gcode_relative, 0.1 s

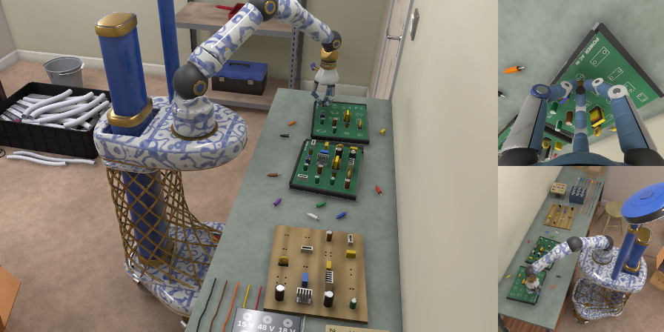R 467 390 67, 0 -1 -100, 97 23 0, 10, tips 0 -14 146, 11 6 146, -12 6 146. Base. Camera 517 -1204 940, -17 78 -61, 98 22 0

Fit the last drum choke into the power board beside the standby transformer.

G91 G1 X-0.4 Y0.0 Z-1.9 A0.0 B0.0 C0.0 S0.0
